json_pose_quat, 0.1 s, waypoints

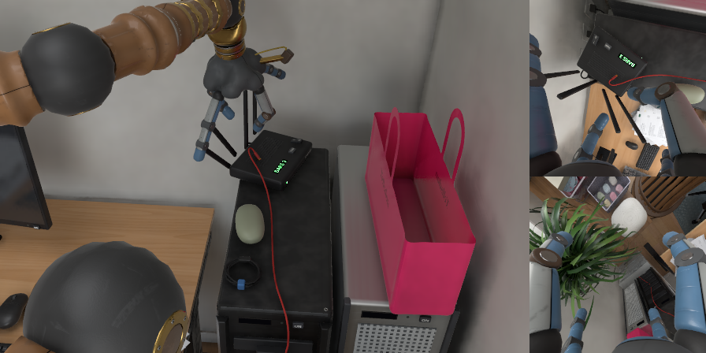R 678 9 1368, 0 0 -100, 0 100 0, 195, tips 0 -110 179, 109 0 179, 0 109 179, -109 0 179. L 651 870 1248, 10 21 -97, 85 -53 -3, 55, tips 0 37 179, 146 0 157, 0 -38 178, -146 0 157. Camera 774 -173 1889, -6 79 -61, 100 8 1
{"right": {"position": [0.678, 0.009, 1.368], "rotation": [0.001, 0.000, -1.000, 0.001], "gripper": 0.195, "thumb": [0.000, -0.110, 0.179], "index": [0.109, 0.000, 0.179], "middle": [0.000, 0.109, 0.179], "ring": [-0.109, 0.000, 0.179]}, "left": {"position": [0.651, 0.870, 1.248], "rotation": [0.070, -0.869, -0.480, -0.094], "gripper": 0.055, "thumb": [0.000, 0.037, 0.179], "index": [0.146, 0.000, 0.157], "middle": [0.000, -0.038, 0.178], "ring": [-0.146, 0.000, 0.157]}}

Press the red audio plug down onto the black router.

{"right": {"position": [0.678, 0.010, 1.367], "rotation": [0.001, 0.000, -1.000, 0.000]}, "left": {"position": [0.646, 0.869, 1.250], "rotation": [0.071, -0.869, -0.481, -0.089], "gripper": 0.056, "thumb": [0.000, 0.038, 0.179], "index": [0.147, 0.000, 0.157], "ring": [-0.146, 0.000, 0.158]}}
